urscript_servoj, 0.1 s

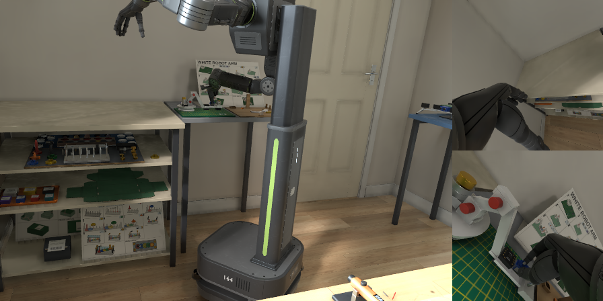R joints -4 5 -6 102 -40 -73 50, 455 -302 857, 2 -29 -96, 73 -64 21, 1, tips 14 30 105, 13 50 105, 6 38 53, -8 36 47, -18 35 43. L joints -61 74 81 131 80 -76 26, 380 402 1195, 0 0 -100, -100 0 0, 81, tips 13 10 103, 18 -89 104, 3 -90 105, -11 -90 102, -24 -88 86. Torso joints 845. Base. Camera -635 1472 1205, 46 -84 -29, -86 -50 6
servoj([-0.0632, 0.0822, -0.1102, 1.7748, -0.7059, -1.2745, 0.8662]) # right
rq_move(251) # right
set_thumb([0.014, 0.030, 0.105]) # right
set_index([0.013, 0.050, 0.105]) # right
set_middle([0.006, 0.038, 0.053]) # right
set_ring([-0.008, 0.036, 0.047]) # right
set_little([-0.018, 0.035, 0.043]) # right
servoj([-1.0627, 1.2984, 1.4053, 2.2866, 1.4018, -1.3222, 0.4607]) # left
rq_move(0) # left
set_thumb([0.013, 0.010, 0.103]) # left
set_index([0.018, -0.089, 0.104]) # left
set_middle([0.003, -0.090, 0.105]) # left
set_ring([-0.011, -0.090, 0.102]) # left
set_little([-0.024, -0.088, 0.086]) # left
set_torso([0.845])
set_base([0.000, 0.000, 0.0000])

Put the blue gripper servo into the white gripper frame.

servoj([-0.0470, 0.0740, -0.1013, 1.7678, -0.6790, -1.3018, 0.8412]) # right
rq_move(255) # right
set_thumb([0.015, 0.039, 0.102]) # right
set_index([0.015, 0.041, 0.102]) # right
set_ring([-0.008, 0.037, 0.047]) # right
set_base([0.000, 0.000, 0.0001])
